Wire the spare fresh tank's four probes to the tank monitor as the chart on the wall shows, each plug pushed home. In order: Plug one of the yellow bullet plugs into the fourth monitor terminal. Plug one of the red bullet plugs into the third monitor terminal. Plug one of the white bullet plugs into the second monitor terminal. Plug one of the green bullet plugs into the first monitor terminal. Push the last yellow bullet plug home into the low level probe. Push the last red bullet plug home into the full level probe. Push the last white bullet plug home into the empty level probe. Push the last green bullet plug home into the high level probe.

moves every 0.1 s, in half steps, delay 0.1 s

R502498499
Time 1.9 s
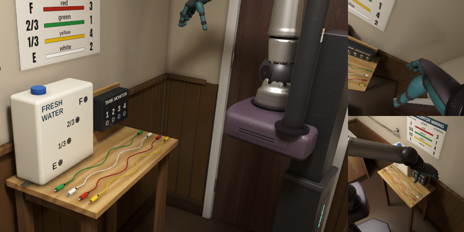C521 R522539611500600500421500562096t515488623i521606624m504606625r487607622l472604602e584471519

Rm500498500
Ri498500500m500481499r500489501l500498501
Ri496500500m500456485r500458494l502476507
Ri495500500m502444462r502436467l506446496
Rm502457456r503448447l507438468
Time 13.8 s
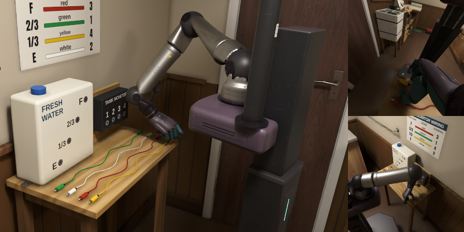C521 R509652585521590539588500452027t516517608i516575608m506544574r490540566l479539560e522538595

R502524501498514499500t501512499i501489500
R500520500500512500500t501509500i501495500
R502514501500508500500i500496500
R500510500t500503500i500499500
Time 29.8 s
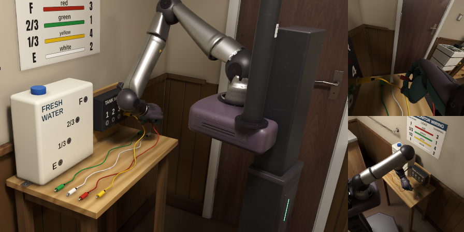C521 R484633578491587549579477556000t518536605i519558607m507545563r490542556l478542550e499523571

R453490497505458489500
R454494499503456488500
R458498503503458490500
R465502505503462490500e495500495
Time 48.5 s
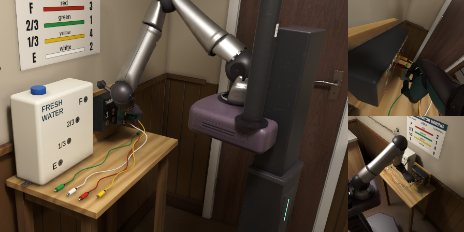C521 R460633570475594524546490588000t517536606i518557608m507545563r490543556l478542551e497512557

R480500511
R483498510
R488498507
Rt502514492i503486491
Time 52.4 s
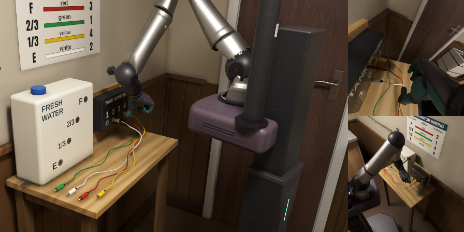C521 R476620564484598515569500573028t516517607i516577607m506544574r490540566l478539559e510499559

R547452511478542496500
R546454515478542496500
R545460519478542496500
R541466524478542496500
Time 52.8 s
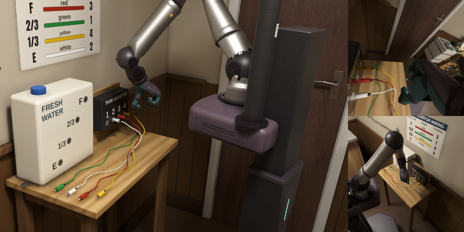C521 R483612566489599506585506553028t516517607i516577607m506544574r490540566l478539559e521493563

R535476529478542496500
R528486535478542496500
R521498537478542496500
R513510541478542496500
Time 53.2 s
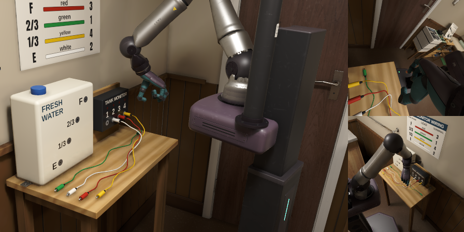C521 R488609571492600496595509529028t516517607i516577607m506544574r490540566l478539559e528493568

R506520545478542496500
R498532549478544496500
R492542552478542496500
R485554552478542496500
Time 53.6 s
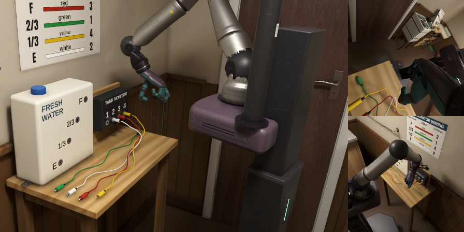C521 R488613578492599486599509506028t516517607i516577607m506544574r490540566l478539559e529498574

R479562552478542496500
R475572553478542496500e489604570
R471576552478542498500e497622576
R467582551480540498500e507638577
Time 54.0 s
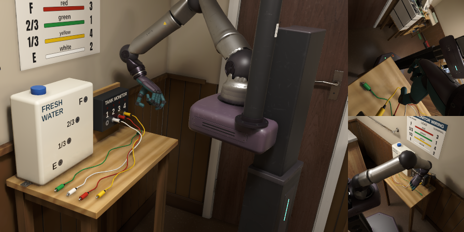C521 R483626588490596474597504477028t516517607i516577607m506544574r490540566l478539559e526517589

R465584548482538499500e510646567
R467586545486528498500e503642549
R469582537492518498500
R476570526
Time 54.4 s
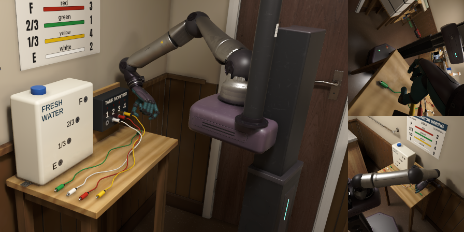C521 R477640595486593467591499459028t516517607i516577607m506544574r490540566l478539559e526541598

R481552517500504500500
R491530510
R497514503
hold
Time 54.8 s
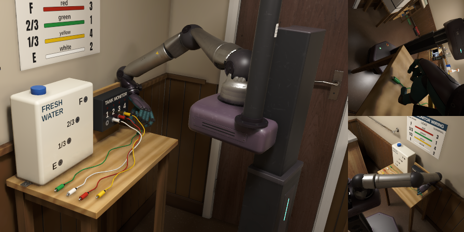C521 R475647598486593467591499458028t516517607i516577607m506544574r490540566l478539559e523549598

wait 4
R501498498
hold
hold
R501514498500496500500t502512500i502488500
R498530499499492502500
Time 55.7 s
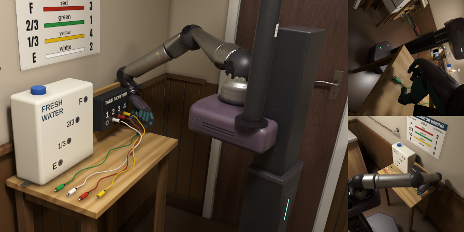C521 R475648598485593467591499458028t516518607i516576608m506544574r490540566l478539559e523549598

R498540499499488502500i501488500
R498538499501488502500i500495500
R501530498t500502500i500497500
R502520499t499499500i500499500
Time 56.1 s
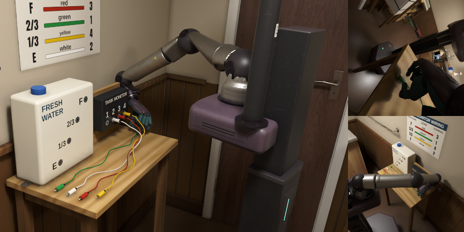C521 R474654598487593466593500464009t518529607i518564608m506544574r490540566l478539559e520554597

R502512499t500502497i502491496m500500498r500500499l501500499
Rt500500499i500499500m500500499r499500500l501500500
Rt501506498i501494498r500500499
R500500500t500501501i499504502m500500501r500500501
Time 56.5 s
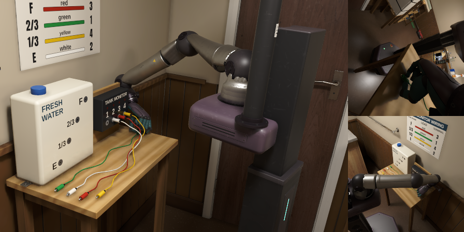C521 R474656598487593467593500464006t517531605i519559606m506544573r490540566l479539559e520555597

hold
hold
Rt500499501
hold
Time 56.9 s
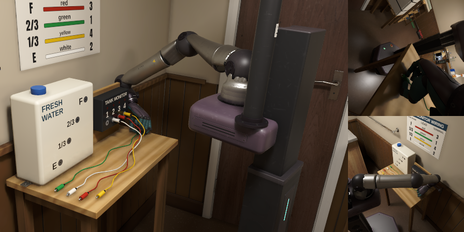C521 R474656598487593467593501464006t517532606i518561607m506544574r490540566l479539559e520555597

Rt500505500i500496500
Rt500505500
Ri500495500
Rt500499500i500499500r500500499
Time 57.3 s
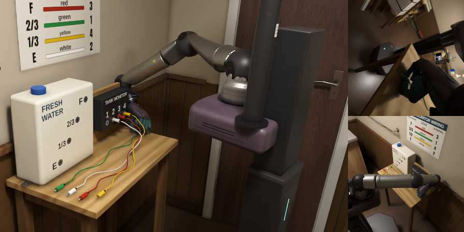C521 R474656598487593467593500464002t517535607i518560608m506544574r490540566l479539559e520555597

Rt500499499i500499499m500500499r500500498l500500499
Rm500500498r500500497l500500498
R503500497t500501499i500498499m500500497
R514496494i500499500r500501498l500500498
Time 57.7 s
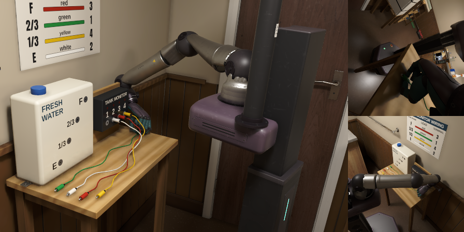C521 R474656598487593467593500464003t517533606i518559607m506544573r490540565l479539559e520555597

R529494485
R558494471m500500499
R583496457
R595496450502500499500
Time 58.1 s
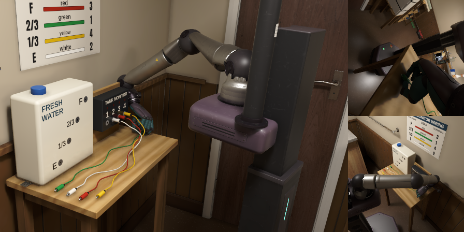C521 R480656595487593467593501464003t517534606i518559608m506544571r490541563l479539557e527550600

R593498452509500496500
R574498459521500491500
R557498468530500488500
R545498473538500484500
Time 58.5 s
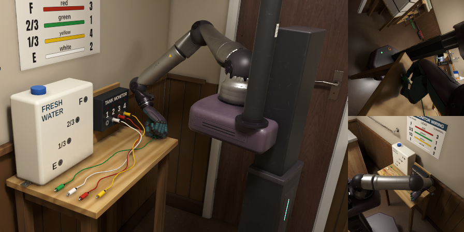C521 R495656587489596474593501464003t517534606i518559608m506544570r490541563l479539557e533540601

R538500477542500483500i500499499
R528500483542500483500
R515500490542500483500
R505502495542500483500i500499500
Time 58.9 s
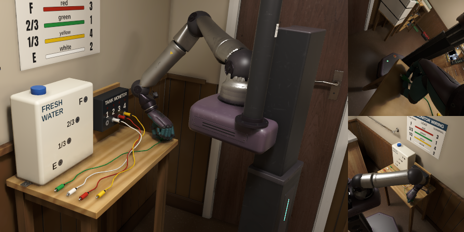C521 R501656585499600498594501465003t517534606i518559607m506544570r490541563l479539557e525534596

R501502496542500483500t501502500
R501502498544500483500
R501502498542500485500e423500449
R501502498542500485500
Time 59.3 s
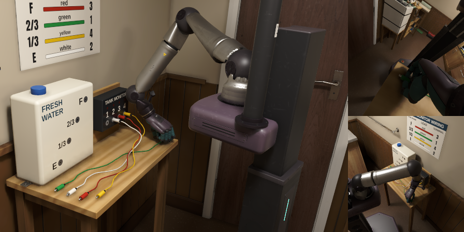C521 R502657586509597523594500465002t518534606i518559608m506544570r490541563l479539557e513532588

R501502498537500486500t500501499i500498499
R502502499526500491500
hold
R502500499504500499500
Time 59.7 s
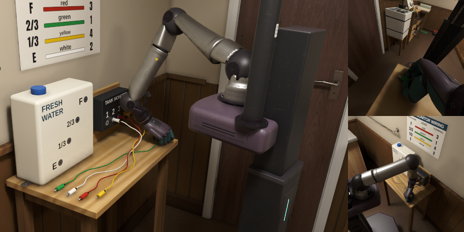C521 R502657586515589542594500465002t518534606i518559608m506544570r490541563l479539557e504534582

hold
hold
R501484498498490499500t500503499
R497468495498476501500t500507497i501494497m500500499r500500499l500501499
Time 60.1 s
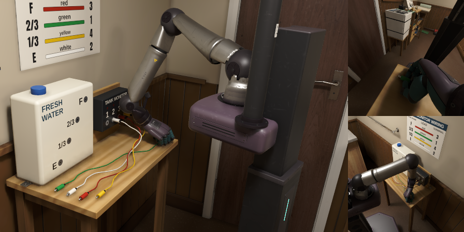C521 R502657586516589543594501465002t518534606i518558608m506544570r490541563l479539557e504533581

R491454489496464501500t501512494i502490494m500500497r500500497l500501498
R485448481495458503500t501513493i502487493l501501498
R478448475495454503500m500500497r500500497l501501498
R471448471497452503500m500500497r500501497l501501498
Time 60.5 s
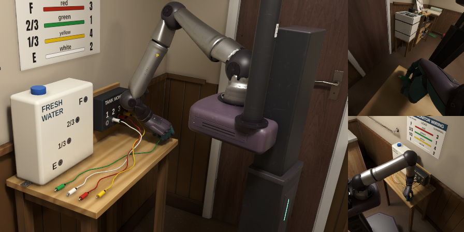C521 R499649584506590543599501485000t517536606i523557607m506544568r490541560l479540555e504524577

R464454465498452501500t503513493m500500497l500501498
R459456461496454501500m500500497r500501497l500500498
R454460456496454501500
R452462455495454503500t505513492m500501498r499501498l500501498
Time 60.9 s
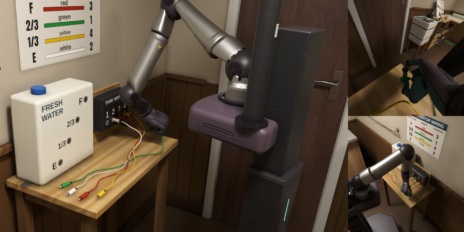C521 R492642578493591540599502513000t515536606i527555607m506544564r490542557l479541552e503517570

R447466452495452503500
R445470453497452503500t506513493i494489493
R445472453497452503500
R446476456495454503500
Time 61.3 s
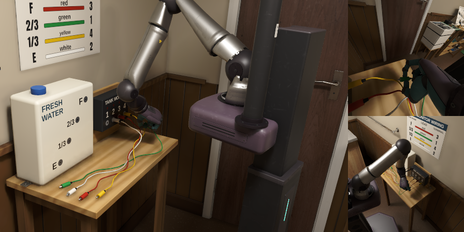C521 R483636569481592534592504540000t516536606i524556607m506545563r490543556l478542551e501512563

R446478457495454503500
R446482462495454503500
R447486466497452503500
R450490471495452503500t504514492
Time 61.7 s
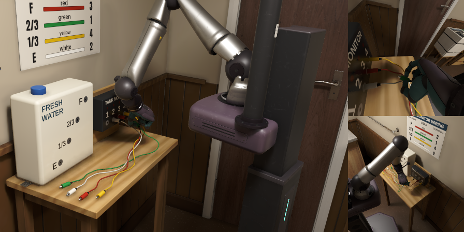C521 R473633562472592525577506563000t518536606i522557608m506545562r489543556l478542551e500509559

R454494479495452503500
R459498484495454503500
R466502495497456503500
R473504499497462503500
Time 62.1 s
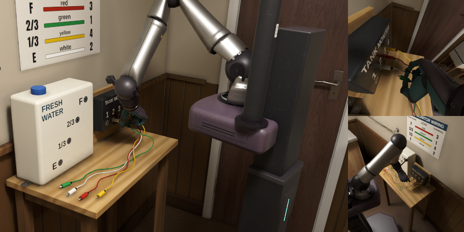C521 R465632558466593515559509580000t519536606i522557608m506545562r489543556l478542551e500507558

R485502502498476501500
R494500500
hold
hold
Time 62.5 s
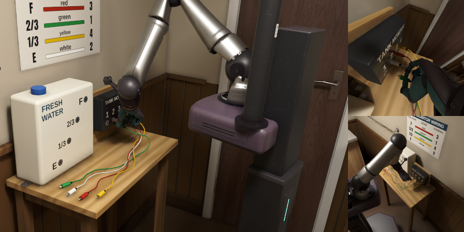C521 R461633557463593507544511589000t519536606i522557608m506545562r489543556l478542551e501507558

hold
hold
hold
R504500501t504514492
R503500503
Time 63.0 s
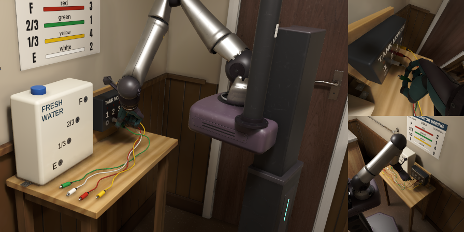C521 R461633557463593508544511589000t519536606i522557608m506545562r489543556l478542551e501507558

hold
hold
R504498501
hold
